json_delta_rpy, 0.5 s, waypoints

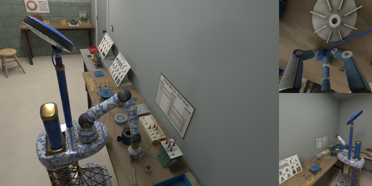R 371 -194 9, -1 3 -100, 14 -99 -3, 5, tips 0 -15 141, 5 5 139, -7 6 140. Base. Camera -46 -969 1302, 37 72 -59, 92 -38 11

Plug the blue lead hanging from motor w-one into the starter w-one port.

{"arm": {"position": {"x": -0.5, "y": 0.1, "z": -6.6}, "rotation": {"roll": -0.8, "pitch": 0.0, "yaw": 0.0}, "grip": 0.03, "thumb": {"thumb_x": 0.0, "thumb_y": 19.4, "thumb_z": -8.4}, "index": {"index_x": -17.4, "index_y": -11.5, "index_z": -12.9}, "middle": {"middle_x": 17.1, "middle_y": -11.9, "middle_z": -13.3}}, "base": {"forward": 0.1, "left": -0.2, "turn_left": 0.0}}
